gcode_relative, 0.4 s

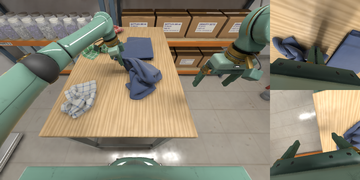R 427 -299 963, 0 0 -100, -2 100 0, 110. L 644 76 882, 1 -26 -97, 100 3 0, 5. Base. Head 0 55. Camera 177 0 1272, 57 0 -82, 0 -100 0

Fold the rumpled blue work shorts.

T2 G91 G1 X-26.9 Y14.3 Z63.3 A0.3 B0.1 C11.1 S0.0
